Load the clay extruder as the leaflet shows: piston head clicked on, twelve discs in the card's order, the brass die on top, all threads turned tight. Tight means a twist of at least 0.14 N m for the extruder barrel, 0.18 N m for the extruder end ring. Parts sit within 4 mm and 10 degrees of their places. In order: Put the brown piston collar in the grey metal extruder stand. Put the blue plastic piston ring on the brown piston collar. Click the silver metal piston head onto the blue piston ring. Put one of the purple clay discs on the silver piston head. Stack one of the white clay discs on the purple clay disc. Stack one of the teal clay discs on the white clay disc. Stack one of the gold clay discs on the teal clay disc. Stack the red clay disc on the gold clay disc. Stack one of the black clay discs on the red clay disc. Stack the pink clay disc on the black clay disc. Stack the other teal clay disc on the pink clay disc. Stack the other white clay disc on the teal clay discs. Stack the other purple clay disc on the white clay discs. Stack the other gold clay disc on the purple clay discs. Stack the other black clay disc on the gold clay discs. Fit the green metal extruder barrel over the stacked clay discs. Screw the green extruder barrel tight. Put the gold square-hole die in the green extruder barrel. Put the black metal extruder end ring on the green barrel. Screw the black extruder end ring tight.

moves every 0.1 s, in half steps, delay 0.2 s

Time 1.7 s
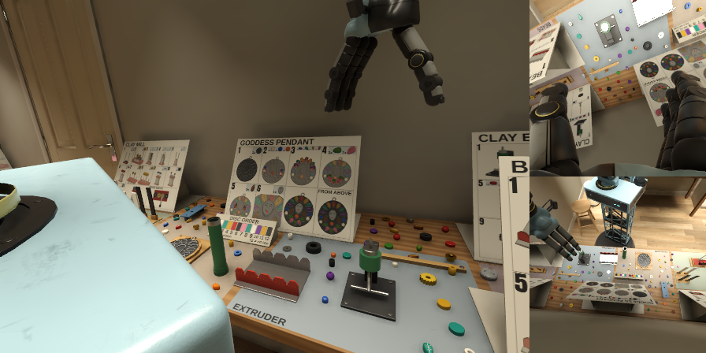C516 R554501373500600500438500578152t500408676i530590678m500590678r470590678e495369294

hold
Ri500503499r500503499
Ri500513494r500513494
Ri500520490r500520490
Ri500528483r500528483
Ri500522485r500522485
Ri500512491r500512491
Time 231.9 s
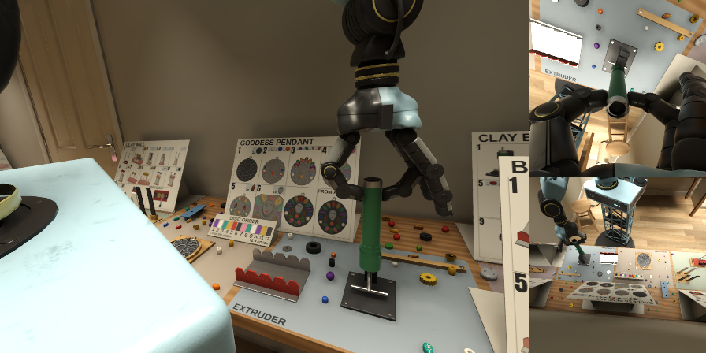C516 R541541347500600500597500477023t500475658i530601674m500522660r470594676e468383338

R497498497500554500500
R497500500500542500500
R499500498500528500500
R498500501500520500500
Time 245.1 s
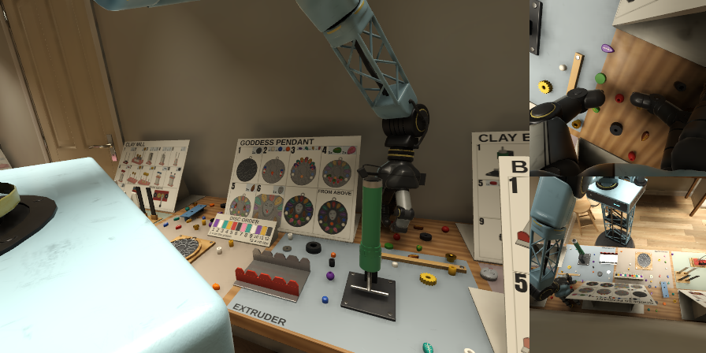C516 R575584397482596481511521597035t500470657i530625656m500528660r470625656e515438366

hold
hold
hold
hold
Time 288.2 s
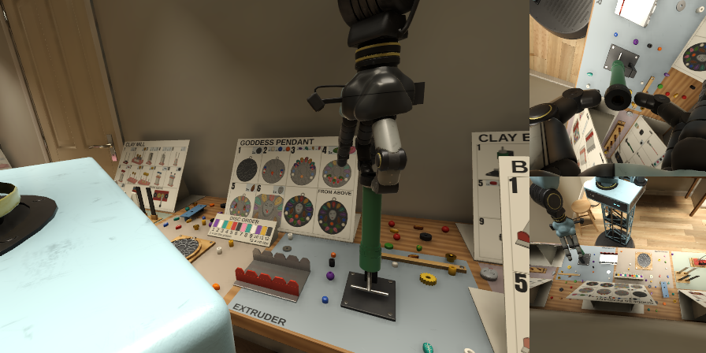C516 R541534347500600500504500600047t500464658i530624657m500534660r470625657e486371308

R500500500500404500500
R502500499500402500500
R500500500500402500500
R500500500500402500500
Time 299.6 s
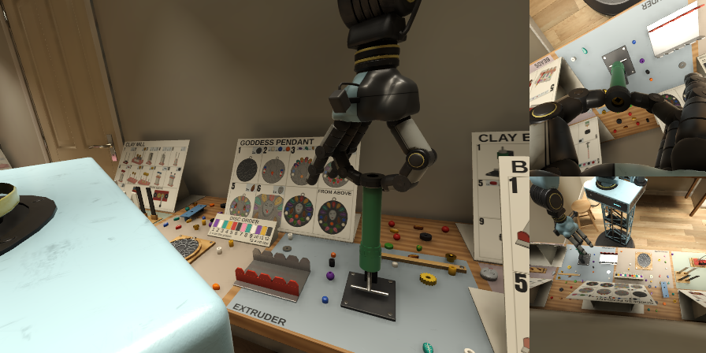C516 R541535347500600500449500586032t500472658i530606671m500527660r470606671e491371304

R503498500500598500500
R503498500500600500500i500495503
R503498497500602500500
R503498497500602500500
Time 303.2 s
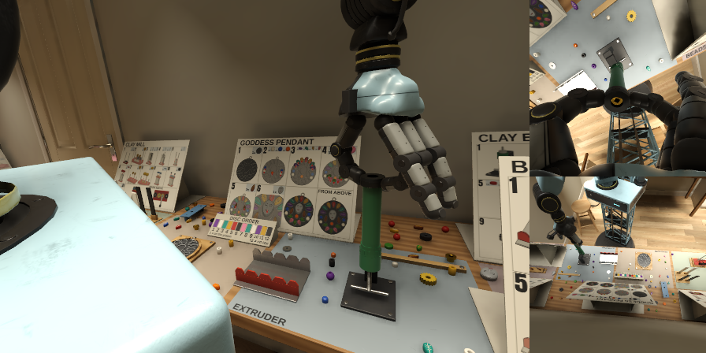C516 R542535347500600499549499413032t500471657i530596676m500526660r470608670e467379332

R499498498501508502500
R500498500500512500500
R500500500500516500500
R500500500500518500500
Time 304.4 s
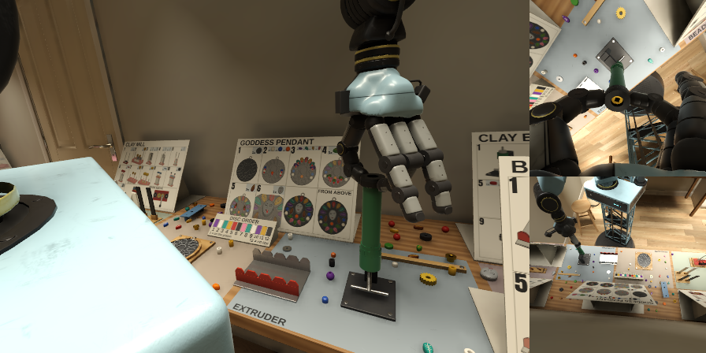C516 R541535347500600499527499404031t500471657i530596676m500526660r470608670e464380335

R500500500500498500500
hold
hold
hold
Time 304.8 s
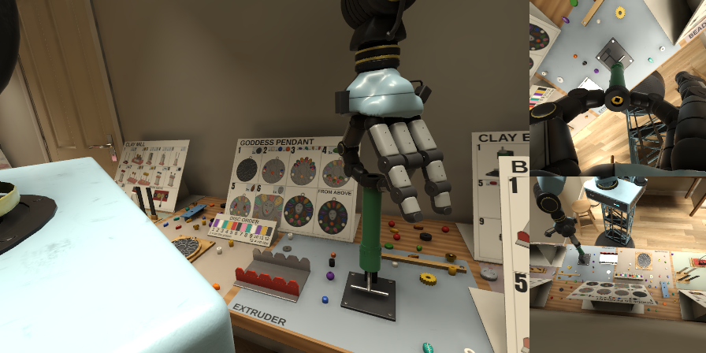C516 R541535347500600499528499404031t500471657i530596676m500526660r470608670e464380335

hold
R500500500500510500500
R500500500500518500500
R500500500500522500500t500513494
R500500500500500500500
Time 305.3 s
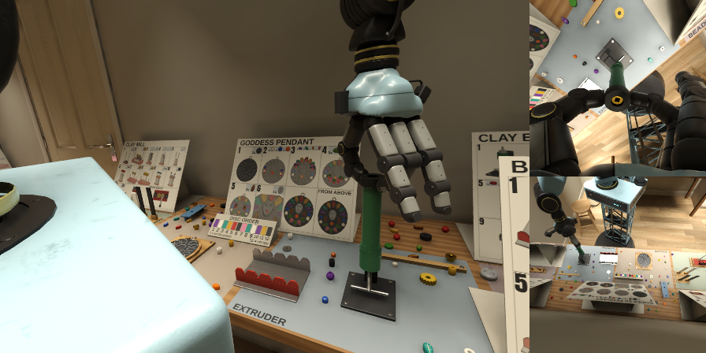C516 R541535347500600499523499403032t500471657i530596676m500526660r470608670e464381335

hold
hold
hold
hold
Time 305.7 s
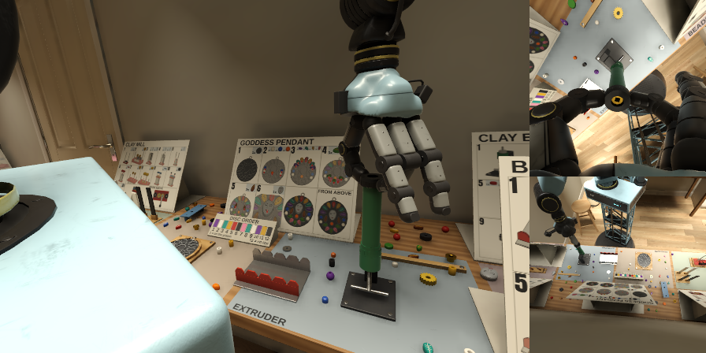C516 R541535347500600499524499403031t500471657i530596676m500526660r470608670e464381335

hold
R500500500500510500500
R500500500500518500500
R500500500500520500500
R500500500500498500500
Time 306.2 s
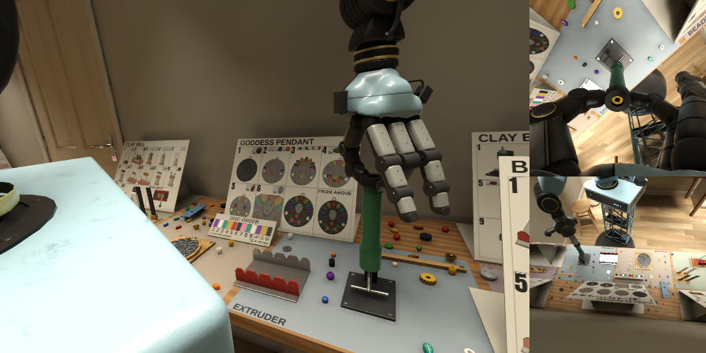C516 R541535347500600499521499402032t500471657i530596676m500526660r470608670e463381336

hold
hold
hold
hold
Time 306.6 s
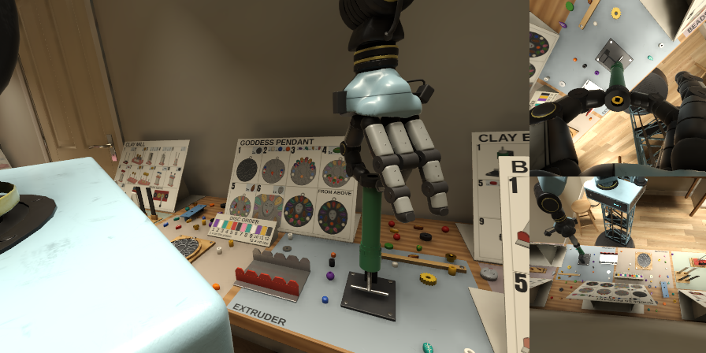C516 R541535347500600499520499402032t500471657i530596676m500526660r470608670e463381336

R500498500t500510496m500483493
Rt500504499m500493498
Rt500499500m500499500
Rm500500499
Rt500499499m500500499
Rm500500499
Rt500498500m500502500
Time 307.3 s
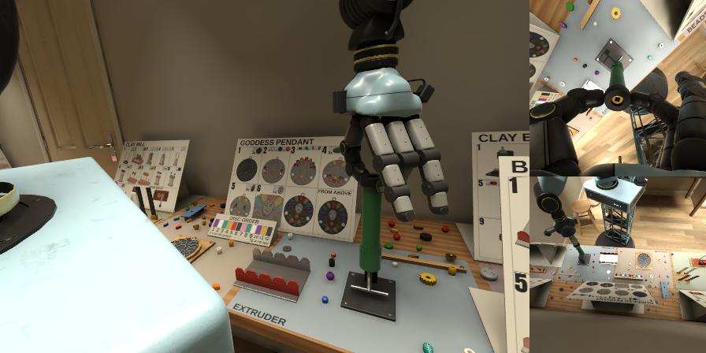C516 R541535347500600499519499402036t500469657i530596676m500528660r470608670e463381336

R499496498t500493501i500508496m500506500r500505497
R499486498t500489506i500517490m500511504r500509494
R496472495t500489510i500521487m500512509r500507495
R490454491t500495507i500519487m500507508r500506495
R484440484i500513490r500508493
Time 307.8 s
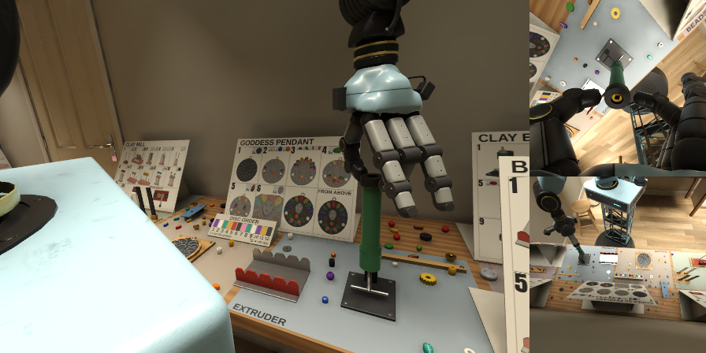C516 R541533347501600499519499402051t500462661i530606671m500536663r470613667e462380335

R481432480t500499501i500507494r500505496
R476432478t500499500i500503497r500506495
R476436478501500502500t500501499i500504496
R479444481r500505496
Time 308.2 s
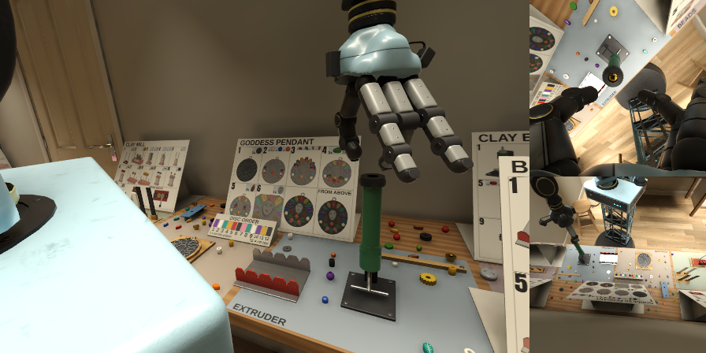C516 R537519343501600499519499402060t500457667i530621661m500541669r470619662e454372320

R483454483t500501500r500505496e486474433
R483460486t500499500i500503497e489478436
R483462486r500502498e491482440
R486466486r500502498e492486447
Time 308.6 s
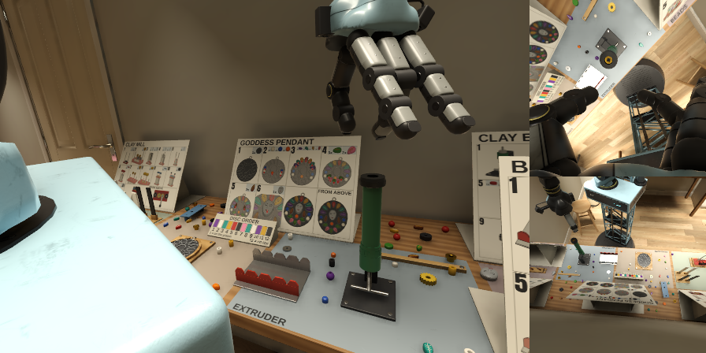C516 R533508339501600500519500402059t500458667i530620661m500541669r470623658e451365304

R487472487i500503497e493490454
R488476489r500503497e484494469
R487476487i500503497e473500489
R487478487i500503497e463504502
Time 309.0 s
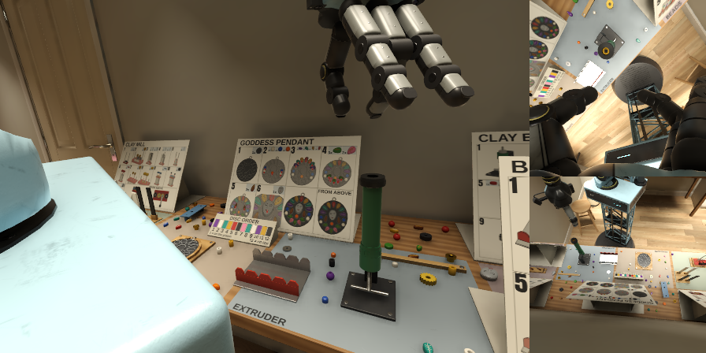C516 R531502337500600500519500402060t500457667i530619662m500541669r470622659e449363295

R487484490500500503500i500503497e467506504
R492492494i500503497e483504504
Ri500504496e496500501
hold
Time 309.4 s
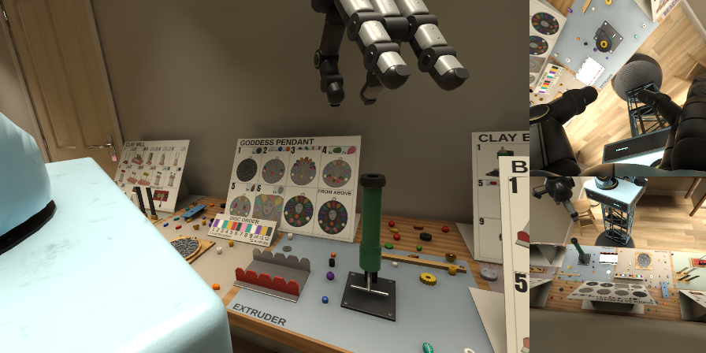C516 R528498335500600500519500402060t500457667i530616664m500541669r470622659e442363294

Ri500506495
hold
hold
Ri500505496
Ri500505496
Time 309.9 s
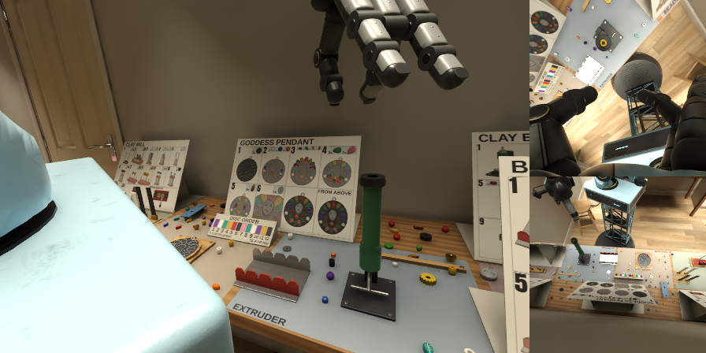C516 R528498334499600500519500402060t500457667i530617664m500541669r470622659e442364294

Ri500505496
Ri500504496
Ri500503497
hold
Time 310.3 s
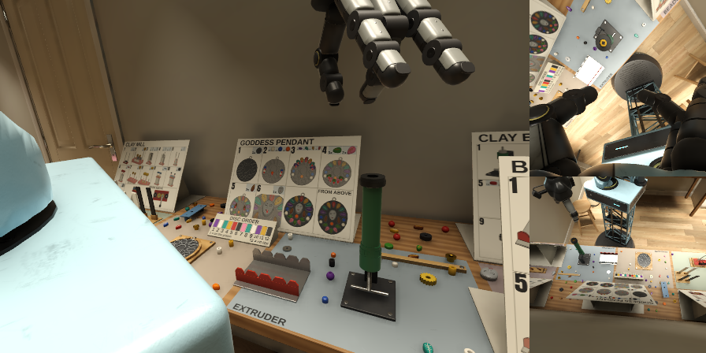C516 R528498334499600500519500402060t500457667i530622659m500541669r470622659e442364294

hold
hold
hold
hold
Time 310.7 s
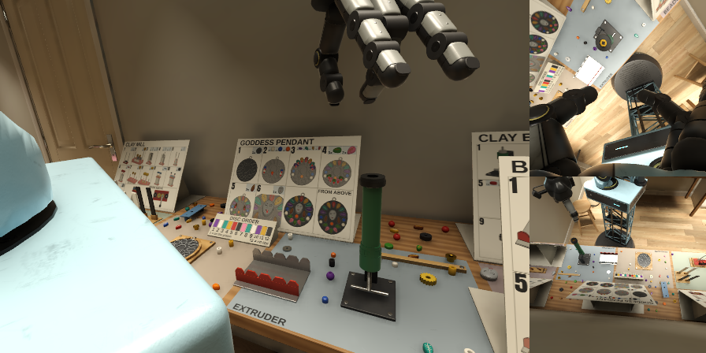C516 R528498334499600500519500402060t500457667i530624657m500541669r470622659e442364294

hold
hold
